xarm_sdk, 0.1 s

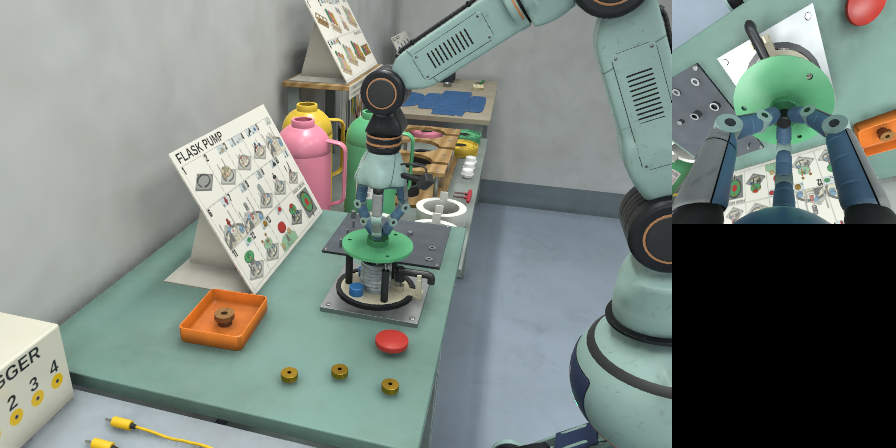R 412 -7 136, 1 0 -100, 81 58 1, 10, tips 0 -13 146, 12 6 146, -11 6 146. Base. Camera 222 915 568, 26 -87 -41, -96 -29 1
arm.set_servo_cartesian([412.5, -6.8, 135.6, 179.6, 0.4, 125.6])
arm.set_gripper_position(59)
arm.move_thumb(0.0, -13.4, 146.0)
arm.move_index(11.6, 6.3, 146.4)
arm.move_middle(-10.7, 6.1, 146.2)
base.move(0.0, 0.0, 0.0)

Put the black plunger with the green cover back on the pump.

arm.set_servo_cartesian([412.4, -6.8, 130.9, 179.6, 0.4, 123.8])
arm.set_gripper_position(0)
arm.move_thumb(0.0, 1.3, 138.2)
arm.move_index(-8.4, -5.4, 133.6)
arm.move_middle(9.0, -4.8, 133.3)
base.move(-0.1, -0.2, 0.0)
